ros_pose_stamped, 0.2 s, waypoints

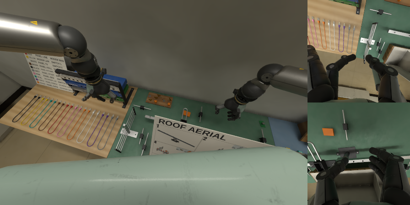R 389 -437 233, -1 1 -100, -35 -94 -1, 52, tips 0 -35 144, 23 34 146, 0 34 146, -23 34 146. L 448 211 359, 1 5 -100, -22 -97 -5, 23, tips 0 26 144, 23 -102 130, 0 -15 144, -23 -102 130. Base. Camera 123 -6 845, 52 -3 -85, -7 -100 0
right_pose: {position: {x: 0.3886, y: -0.4365, z: 0.2328}, orientation: {x: -0.984, y: 0.178, z: 0.004, w: 0.004}}
right_gripper: {position: 0.0517}
right_thumb: {thumb_x: 0.0000, thumb_y: -0.0353, thumb_z: 0.1444}
right_index: {index_x: 0.0230, index_y: 0.0340, index_z: 0.1461}
right_middle: {middle_x: 0.0000, middle_y: 0.0341, middle_z: 0.1464}
right_ring: {ring_x: -0.0230, ring_y: 0.0337, ring_z: 0.1463}
left_pose: {position: {x: 0.4483, y: 0.2114, z: 0.3591}, orientation: {x: -0.993, y: 0.113, z: -0.003, w: 0.025}}
left_gripper: {position: 0.0229}
left_thumb: {thumb_x: 0.0000, thumb_y: 0.0260, thumb_z: 0.1439}
left_index: {index_x: 0.0230, index_y: -0.1018, index_z: 0.1300}
left_middle: {middle_x: 0.0000, middle_y: -0.0145, middle_z: 0.1443}
left_ring: {ring_x: -0.0230, ring_y: -0.1018, ring_z: 0.1300}
base: {forward: 0.0000, left: 0.0000, turn_left: 0.000}

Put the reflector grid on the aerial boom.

right_pose: {position: {x: 0.3885, y: -0.4365, z: 0.2328}, orientation: {x: -0.984, y: 0.178, z: 0.004, w: 0.004}}
right_gripper: {position: 0.0519}
right_thumb: {thumb_x: 0.0000, thumb_y: -0.0352, thumb_z: 0.1444}
right_index: {index_x: 0.0230, index_y: 0.0334, index_z: 0.1461}
right_middle: {middle_x: 0.0000, middle_y: 0.0340, middle_z: 0.1464}
right_ring: {ring_x: -0.0230, ring_y: 0.0336, ring_z: 0.1462}
left_pose: {position: {x: 0.4316, y: 0.1965, z: 0.3265}, orientation: {x: -0.991, y: 0.128, z: -0.002, w: 0.031}}
left_gripper: {position: 0.0285}
left_thumb: {thumb_x: 0.0000, thumb_y: 0.0237, thumb_z: 0.1445}
left_index: {index_x: 0.0230, index_y: -0.1030, index_z: 0.1288}
left_middle: {middle_x: 0.0000, middle_y: -0.0221, middle_z: 0.1462}
left_ring: {ring_x: -0.0230, ring_y: -0.1030, ring_z: 0.1287}
